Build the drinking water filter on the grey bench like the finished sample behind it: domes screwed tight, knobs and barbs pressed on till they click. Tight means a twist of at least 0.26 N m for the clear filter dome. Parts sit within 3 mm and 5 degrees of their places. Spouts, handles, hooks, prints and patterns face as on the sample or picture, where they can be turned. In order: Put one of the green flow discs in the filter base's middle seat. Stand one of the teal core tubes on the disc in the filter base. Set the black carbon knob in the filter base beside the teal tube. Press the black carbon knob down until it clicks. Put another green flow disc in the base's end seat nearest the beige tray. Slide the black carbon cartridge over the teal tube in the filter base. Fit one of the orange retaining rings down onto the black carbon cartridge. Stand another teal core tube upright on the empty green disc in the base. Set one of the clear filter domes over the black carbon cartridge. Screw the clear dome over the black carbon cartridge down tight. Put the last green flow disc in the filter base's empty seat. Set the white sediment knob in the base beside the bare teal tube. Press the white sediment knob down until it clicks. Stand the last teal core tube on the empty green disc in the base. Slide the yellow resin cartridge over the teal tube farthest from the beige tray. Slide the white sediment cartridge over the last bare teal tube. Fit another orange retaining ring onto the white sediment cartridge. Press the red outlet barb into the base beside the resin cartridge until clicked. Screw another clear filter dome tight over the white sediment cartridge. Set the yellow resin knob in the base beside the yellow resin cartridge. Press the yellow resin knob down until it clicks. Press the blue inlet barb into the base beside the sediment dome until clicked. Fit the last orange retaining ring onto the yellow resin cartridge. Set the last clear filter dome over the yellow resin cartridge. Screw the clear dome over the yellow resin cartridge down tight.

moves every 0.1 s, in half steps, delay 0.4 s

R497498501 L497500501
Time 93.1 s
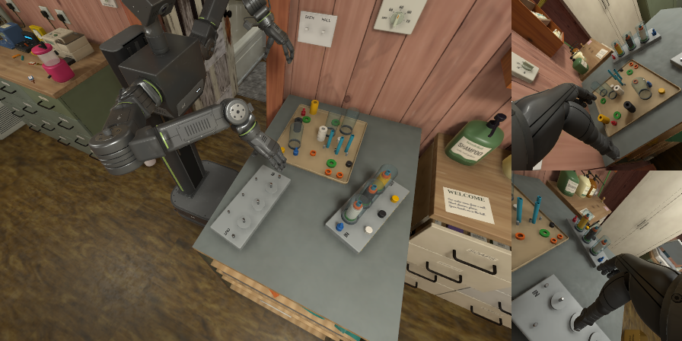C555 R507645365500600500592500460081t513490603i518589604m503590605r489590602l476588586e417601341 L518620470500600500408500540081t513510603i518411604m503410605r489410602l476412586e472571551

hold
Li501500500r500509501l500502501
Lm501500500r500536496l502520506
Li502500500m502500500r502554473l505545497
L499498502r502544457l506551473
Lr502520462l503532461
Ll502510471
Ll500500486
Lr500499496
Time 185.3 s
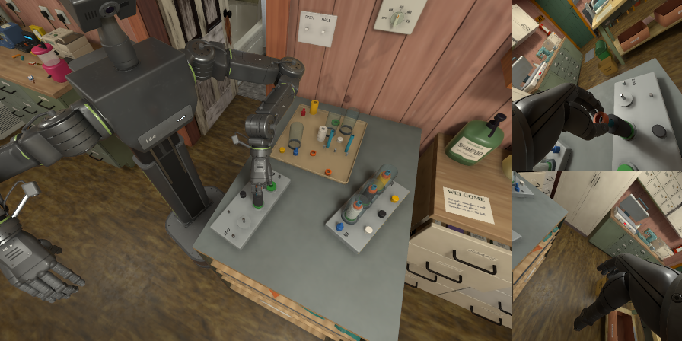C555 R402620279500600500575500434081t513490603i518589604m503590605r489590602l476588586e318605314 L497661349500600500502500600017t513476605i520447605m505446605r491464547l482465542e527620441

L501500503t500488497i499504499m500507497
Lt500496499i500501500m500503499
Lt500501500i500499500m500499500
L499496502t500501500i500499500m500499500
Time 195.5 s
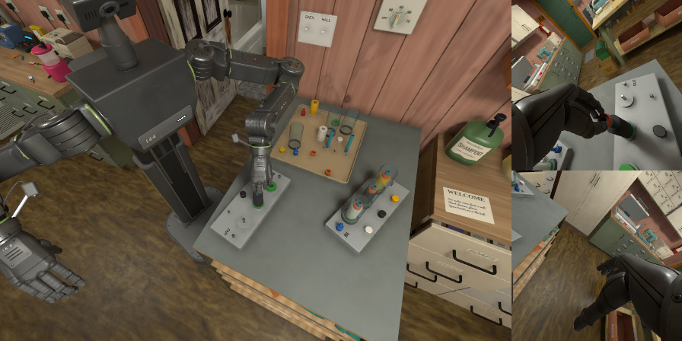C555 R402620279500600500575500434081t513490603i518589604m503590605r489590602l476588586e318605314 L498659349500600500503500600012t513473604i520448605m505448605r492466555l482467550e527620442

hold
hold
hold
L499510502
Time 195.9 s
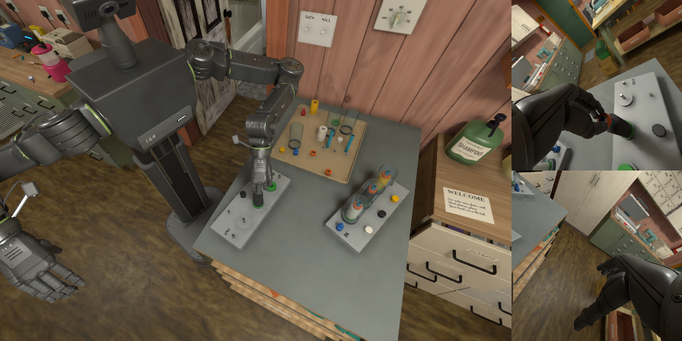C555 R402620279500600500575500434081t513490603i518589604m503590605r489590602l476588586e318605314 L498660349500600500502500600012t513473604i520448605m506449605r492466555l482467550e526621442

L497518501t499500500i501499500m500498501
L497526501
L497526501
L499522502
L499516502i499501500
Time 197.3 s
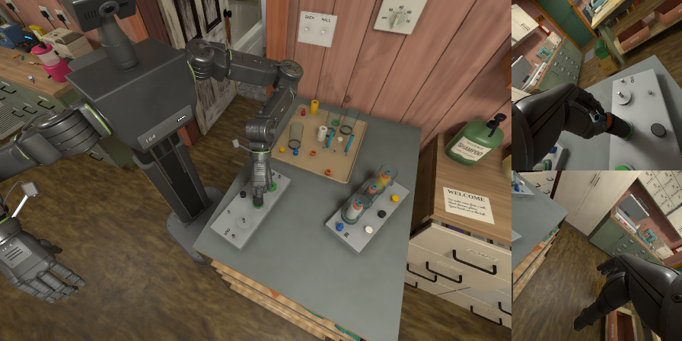C555 R402620279500600500575500434081t513490603i518589604m503590605r489590602l476588586e318605314 L497664348500600500502500600012t512473604i520448605m505449605r492466555l482467550e526623442

L499498502t500505500i500494500m500492500
L501494503t500511500i500489500m500485499
L505478508t500511500i500489500m500485499
L514460516m500494499e507470516
L539454540m500501500
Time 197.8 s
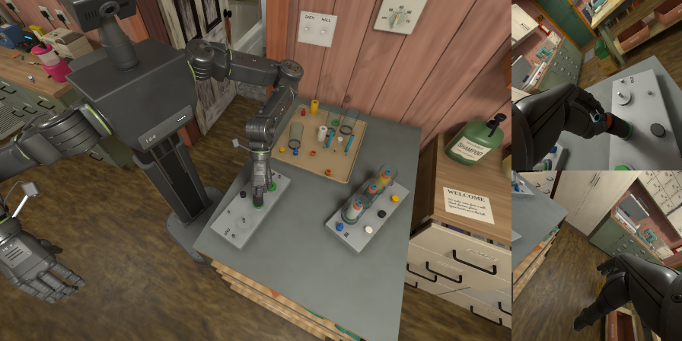C555 R402620279500600500575500434081t513490603i518589604m503590605r489590602l476588586e318605314 L497664349500600500502500600013t513473604i520448605m505447606r492466555l482467550e526623442

L565460566
L588476587
L599490598
L604500602
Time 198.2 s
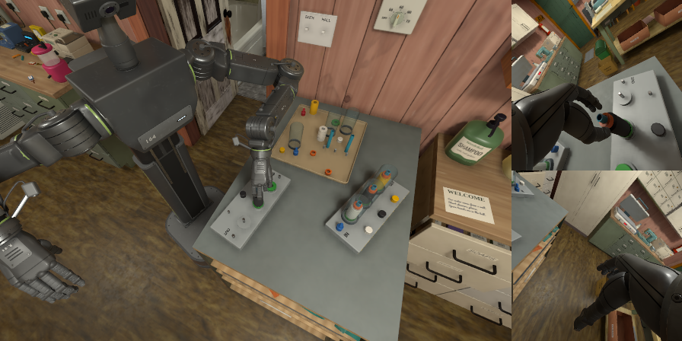C555 R402620279500600500575500434081t513490603i518589604m503590605r489590602l476588586e318605314 L498661349500600500502500600036t513484605i520437605m505433605r492466555l482467550e526621442

L607504601
L605506600
L604506602
L604506602
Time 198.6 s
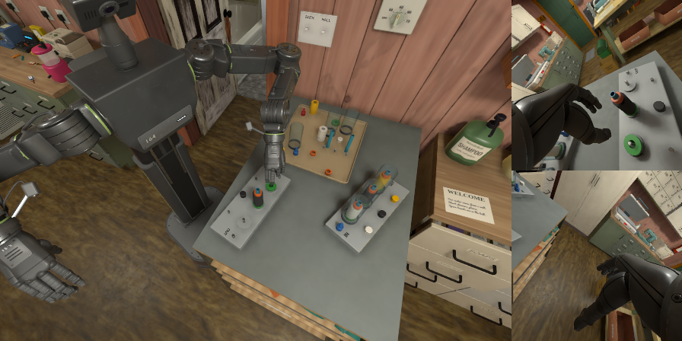C555 R402620279500600500575500434081t513490603i518589604m503590605r489590602l476588586e318605314 L510657361500600500503500600036t513485604i520436605m505435605r492466555l482467550e524614458

L604504602
L604506602
L604506602
L603506600
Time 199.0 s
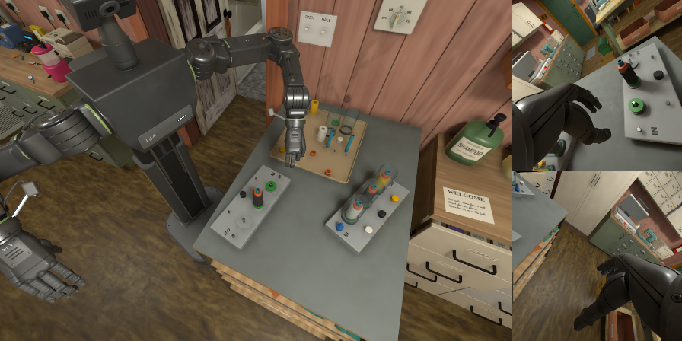C555 R402620279500600500575500434081t513490603i518589604m503590605r489590602l476588586e318605314 L527658377500600500503500600036t513485604i520436605m505436605r492466555l482467550e518607473

L603506600
L603506600
L603508600
L600514597
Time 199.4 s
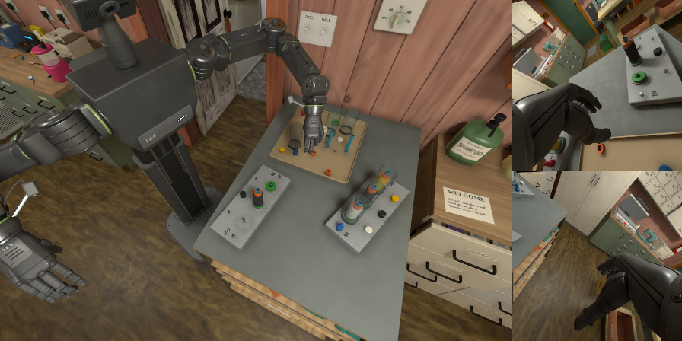C555 R402620280500600500575500434081t513490603i518589604m503590605r489590602l476588586e318605314 L544659393500600500502500600036t513485604i520436605m505436605r492466555l482467550e513603481

L591524589
L567538567
L540544541
L516536519
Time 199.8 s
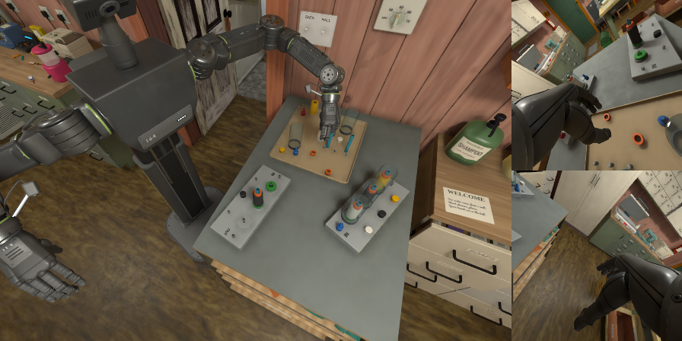C555 R402620280500600500575500434081t513490603i518589604m503590605r489590602l476588586e318605314 L561660409500600500503500600036t513485604i520436605m505436605r492466555l482467550e512602482

hold
hold
hold
hold
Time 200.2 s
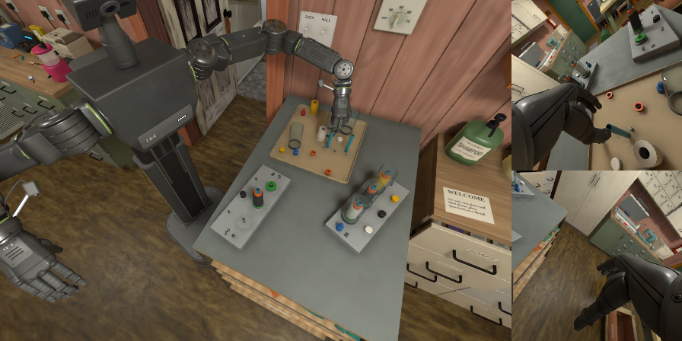C555 R402620280500600500575500434081t513490603i518589604m503590605r489590602l476588586e318605314 L574665421500600499503501600036t513485604i520436605m505436605r492466555l482467550e514605479

hold
hold
hold
L498498499
hold
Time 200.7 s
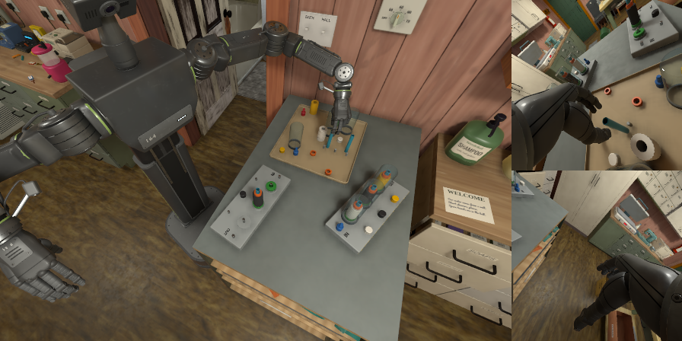C555 R402620280500600500575500434081t513490603i518589604m503590605r489590602l476588586e318605314 L574668422500600500503500600036t513485604i520436605m505436605r492466555l482467550e514606478

hold
L497498501
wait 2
L497482501t500497500i500502500m500503500
L497470501t500496500i500501500m500502500
Lt500490499i500504500m500504499r500500498l500500499
L497490501t500498500i500501500m500501500r499500500l500500501
L498510499t500493499i500504500m500505499r500500499l500500499
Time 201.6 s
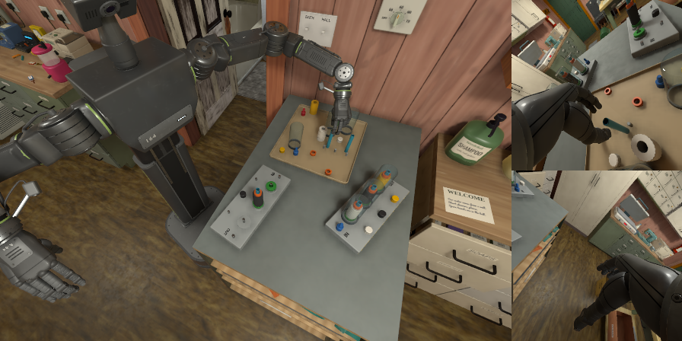C555 R402620280500600500575500434081t513490603i518589604m503590605r489590602l476588586e318605314 L574667422500600500503500600036t513485604i520436605m505436605r492466555l482467550e514606478

L497522501t500504500i501500500m500501500r500500501l500500501
L499522502
Li500499500
Lm500499500
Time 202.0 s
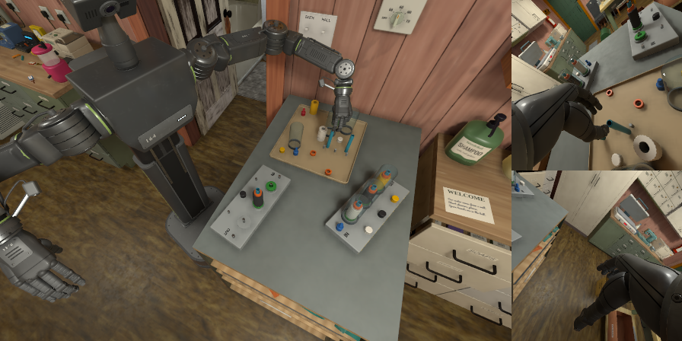C555 R402620280500600500575500434081t513490603i518589604m503590605r489590602l476588586e318605314 L574664422500600500503500600026t513478604i520439605m505439605r492466555l482467549e514605479

hold
L497498501
hold
hold
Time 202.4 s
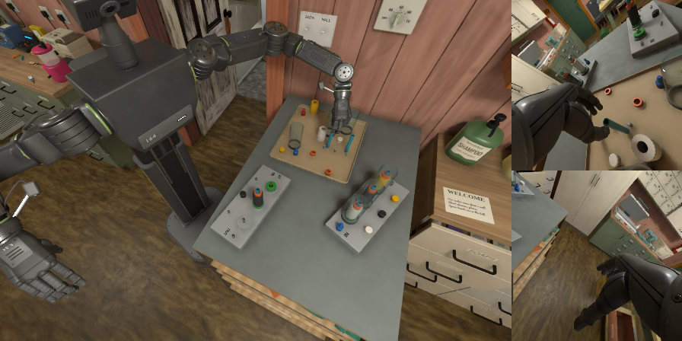C555 R402620280500600500575500434081t513490603i518589604m503590605r489590602l476588586e318605314 L574667422500600500503500600029t513482604i520440605m505440605r492466555l482467550e514606478

L497516501t500496500i500505500m500504500
L496532502
L496540502t500496500i500505500m500504500e508506491
L498538503t500496500i500505500m500504500
L499524502i500505500m500504500
Lt500497500i500505500m500504500
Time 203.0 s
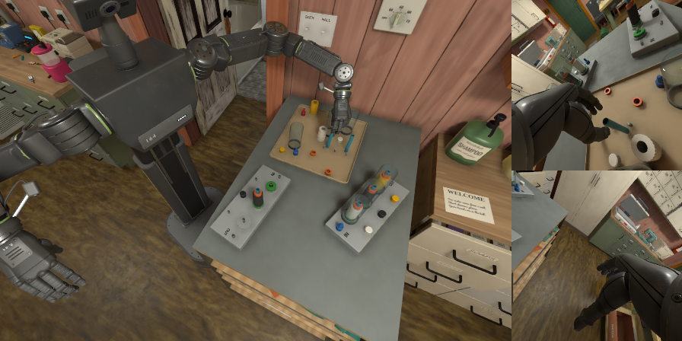C555 R402620280500600500575500434081t513490603i518589604m503590605r489590602l476588586e318605314 L574668421500600500503500600028t513482604i520441605m505440605r492466555l482467550e514606478

Lt500497500i500505500m500504500
L497500501t500497500i500505500m500504500
Lt500497500i500505500m500504500
Lt500496500i500506500m500504500
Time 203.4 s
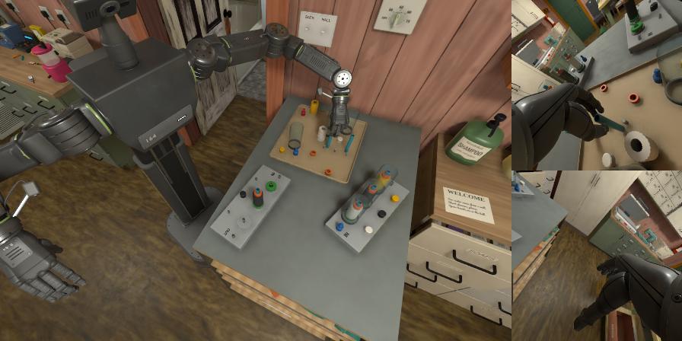C555 R402620280500600500575500434081t513490603i518589604m503590605r489590602l476588586e318605314 L574674422500600500503500600017t513477604i520447605m505446605r492466555l482467550e515608477

Lt500501500m500505500
Lt500496499i499502499m500501499
Lt501490497i499503498m500503498r500500498l501500498
Lt501484495i499504497m500503497
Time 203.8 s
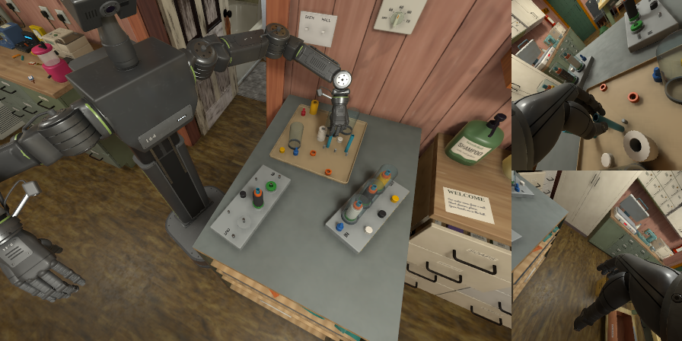C555 R402620280500600500575500434081t513490603i518589604m503590605r489590602l476588586e318605314 L574675422500600500503500600010t513474604i520453606m505450605r492466555l482467550e515608477

L497484501t501486496m500505498r500500497
L494460499i498505498m500507497l501500498
L484432488m499509497r500500498
L466410472m499509496r500500498l500500498
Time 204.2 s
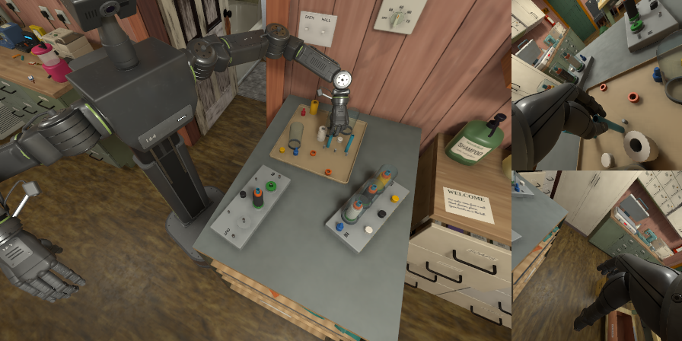C555 R402620280500600500575500434081t513490603i518589604m503590605r489590602l476588586e318605314 L574675422500600500503500600007t513473604i520456605m505452605r492466555l482467550e515608477

L444404454i499505498r500500498l500500498
L424414437
L409432423r500500498l500500498
L400450415
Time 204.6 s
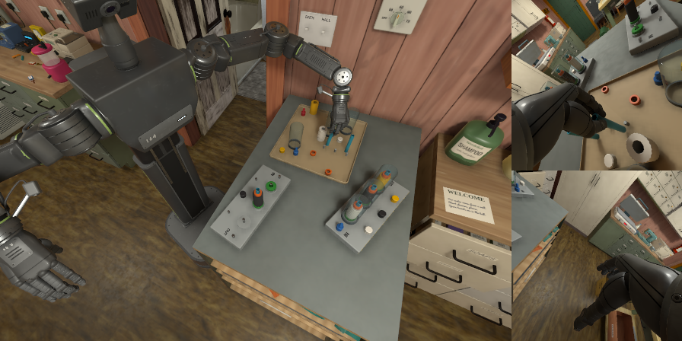C555 R402620280500600500575500434081t513490603i518589604m503590605r489590602l476588586e318605314 L574670421500600500503500600005t513471604i519456605m505451605r492466552l483467547e515606478

L395464412
L391476410t500489496i499504499r500499498l500499499
L391484410
L389488409
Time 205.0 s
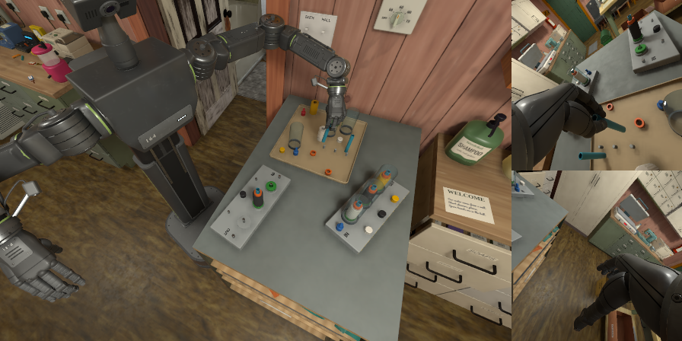C555 R402620280500600500575500434081t513490603i518589604m503590605r489590602l476588586e318605314 L563656412501600501503499600004t513471604i520456605m505451605r492467550l482467545e511601483

L389490409
L389492409
L392494408r500499499l500499499
L392494408e540526438
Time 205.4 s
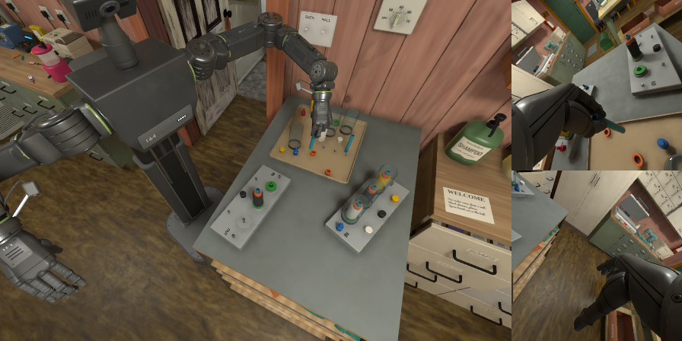C555 R402620280500600500575500434081t513490603i518589604m503590605r489590602l476588586e318605314 L547652398501600501502499600004t513471604i520456605m505451605r492466548l482466544e511601483

L393498411
L397506416
L414520431
L441536454
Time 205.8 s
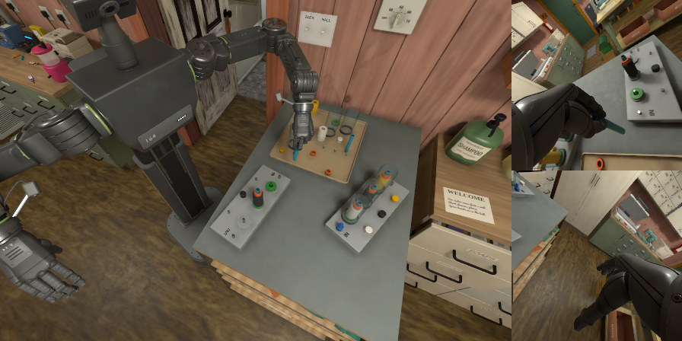C555 R402620280500600500575500434081t513490603i518589604m503590605r489590602l476588586e318605314 L529651383501600501503499600004t513471604i520456605m505451605r492466547l482465543e515604478

L468538476
hold
L494512499
Lt499489497r499499500
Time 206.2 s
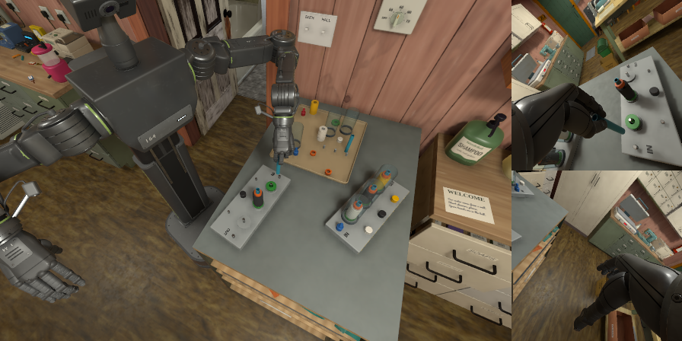C555 R402620279500600500575500434081t513490603i518589604m503590605r489590602l476588586e318605314 L513651369501600501503499600004t513471604i520456605m505451605r492465547l482465543e522609466

hold
hold
hold
hold
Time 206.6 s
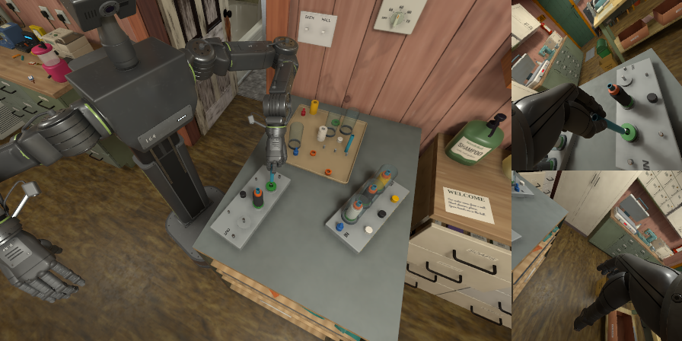C555 R402620279500600500575500434081t513490603i518589604m503590605r489590602l476588586e318605314 L509656365500600500502500600004t513471604i520456605m505451605r492465547l482465543e523612462

hold
L501498503
hold
L501498503
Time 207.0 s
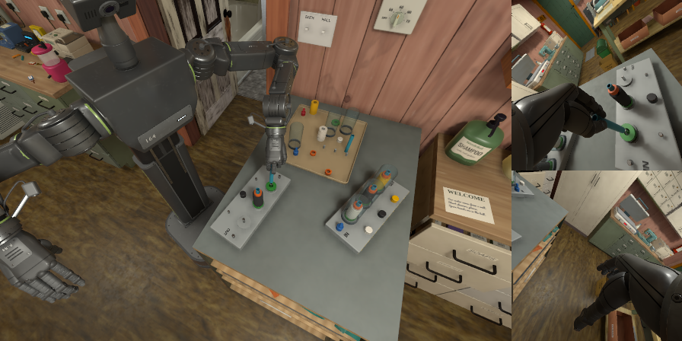C555 R402620279500600500575500434081t513490603i518589604m503590605r489590602l476588586e318605314 L509657365500600500503500600004t513471604i520457605m505451605r491464547l482465543e523613462

hold
L500500504
Lt499488496i500503499m500509496
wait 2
L496504502497500498500
L493508503493500496500
L493510503
